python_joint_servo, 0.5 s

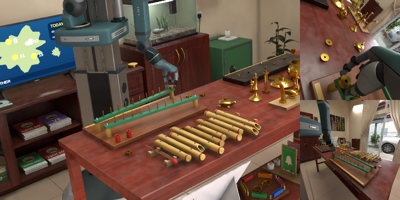R joints -91 58 123 -38 0, 40 453 871, 0 0 -100, -1 100 0, 2, tips 1 34 124, 30 58 125, 7 44 73. Torso joints 801. Base. Camera 1891 1069 1551, -87 -34 -36, -33 94 -10
arm.servo_j([-1.581, 1.005, 2.149, -0.656, 0.000])
arm.gripper.move(0.002)
arm.move_thumb(0.001, 0.034, 0.124)
arm.move_index(0.030, 0.058, 0.125)
arm.move_middle(0.007, 0.044, 0.073)
torso.move(0.801)
base.move(0.000, 0.000, 0.000)

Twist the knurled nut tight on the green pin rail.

arm.gripper.move(0.000)
arm.move_thumb(0.014, 0.039, 0.122)
arm.move_index(0.020, 0.052, 0.122)
